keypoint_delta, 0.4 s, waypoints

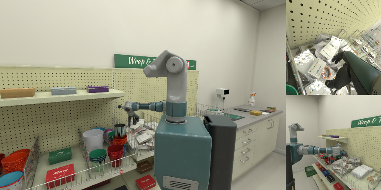R -98 439 1183, -10 99 4, 45 1 89, 65, tips 15 7 125, 24 87 125, 7 88 125, -10 40 66, -21 39 60. Camera 616, 0 14 99, 100 0 0

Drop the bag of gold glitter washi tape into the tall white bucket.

R505505501485497493504501505t500496500i500504500m500504500r499500500l501500500
